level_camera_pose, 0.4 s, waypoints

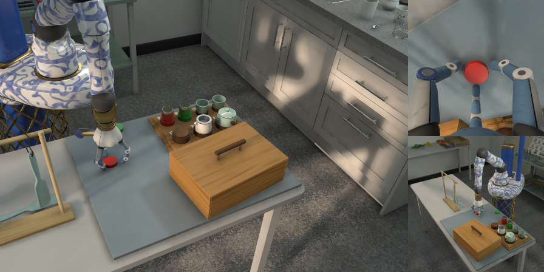R -263 950 982, -1 100 -1, 42 1 91, 60, tips 0 -38 147, 33 19 147, -33 19 147. Base. Camera 979, 4 64 77, 100 -6 0
R434738496499600499542501591060t500500500i500500500m500500500 B500500500

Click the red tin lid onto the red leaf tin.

R434738496499600499542501591045t500509500i493496500m506496500
